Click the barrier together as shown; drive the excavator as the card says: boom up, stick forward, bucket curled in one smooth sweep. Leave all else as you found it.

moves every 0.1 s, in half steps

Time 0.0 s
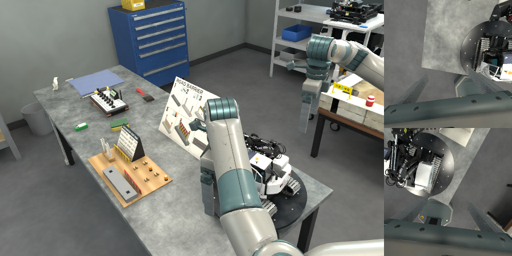C534 R596648473500600500555500584128e653611528 L514655395500600500555500584128e531623320

R502498499 L502498499
R503484501500506500500e504484498 L508496498500490500500e503490496
R503464501500516500500e512456493 L516494496500474500500e507470487
R508446507500526500500e528432492 L524490494500460500500e511452478
R513440516500534500500e539424493 L528488492500454500500e514444475
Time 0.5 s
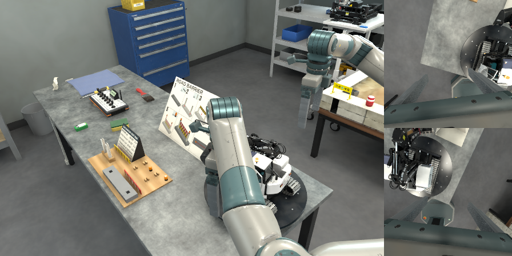C534 R597643473500600500563500578128e655605527 L516654394500600500542500591128e532619318

R519450533501540502500e556428500 L528488492500450500500e516440475
R527466551501542502500e573434507 L529490494500450500500e517440477
R535482567500542500500e588446512 L529490494500450500500e520440478
R542492575498542501500e588468517 L529488494500450500500e516454483
R544498579500542500500e580492523 L529488491500450500500e512472485
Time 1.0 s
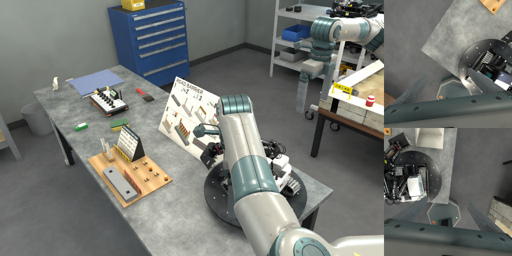C534 R603637485500600500583500556128e670592528 L521652393500600500507500600128e535607313

R545500580500542500500e572510525 L528490492502450499500e508484489
R545502580500540500500e567514524 L528490492502450499500
R545502580500540500500 L528490492500450500500
R545500580501542502500 L529490491500450500500
R545500580503542501500 L530490493500452500500
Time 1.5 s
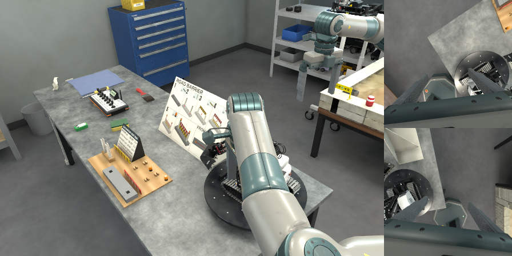C534 R612638502500600499596501528128e686594533 L527651392500600500470500596128e537603310

R545500580502542499500 L528490492500450500500
R545500580502540499500e557512510 L528490492500450500500
R543500581500542500500e561500504 L527490490500450500500
R545500580500542500500e560498502 L528490492500452500500
R545500580500542500500e554504503 L528490492500452500500
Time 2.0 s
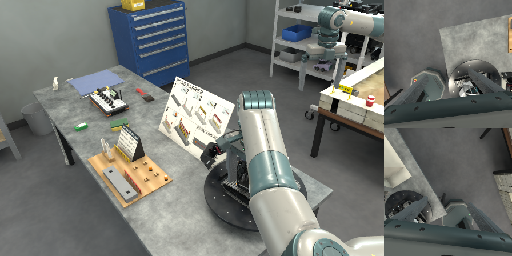C534 R620638519500600499600500498128e699596535 L532649390500600500439500579128e539601308

R545500580502542499500 L528490492502450499500
R543502581502540499500 L528490492502450499500
R544502579502540499500 L528490492500450500500
R542500575503540501500 L528490492500452500500
R540500572503538501500 L528490492500452500500e509482495
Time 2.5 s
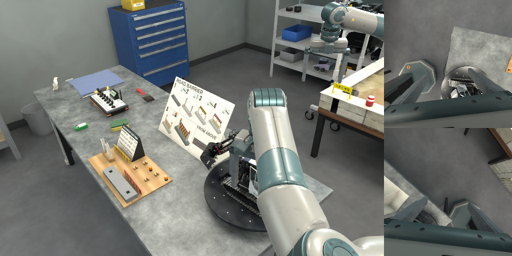C534 R629639536500600500595500469128e709600537 L538647389499600500415500552128e540599306

R532500556502528499500 L521492493500462500500
R519498531500516500500
hold
hold
L501498497
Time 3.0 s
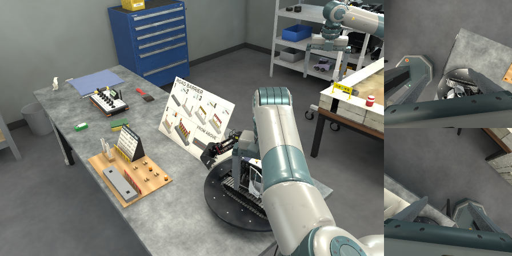C534 R632639542500600500592500460128e712602537 L539646388500600500408500540128e541597305

hold
L503498496500498500500
hold
hold
R502496495
L502498499
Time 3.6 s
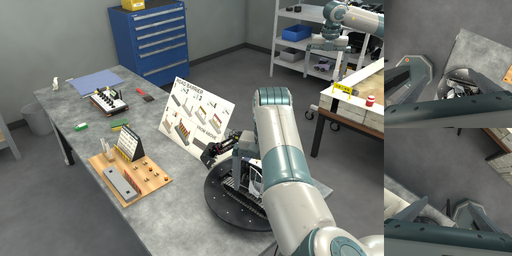C534 R632639541500600500592500460128e712602537 L540646388500600500408500539128e541597305

hold
hold
hold
B500502499
B500507497
B501513494
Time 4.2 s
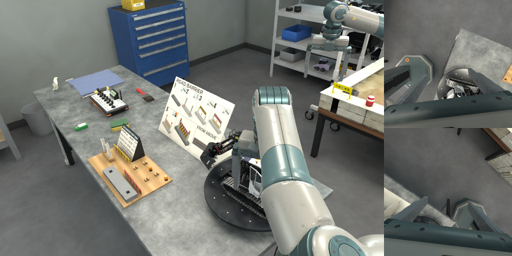C534 R633639541500600500592500460128e712601536 L539646388499600499408500540128e540596305

B501521491
B501528488
B502535485
R500496496 B503541482
B503547479
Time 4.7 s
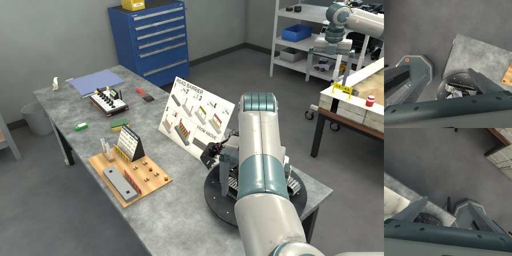C534 R631639529500600500589500455128e710601522 L530646382499600500410500545128e528597299

L499500498 B503552477
B503557475
B504562473
B504566470
B505569469
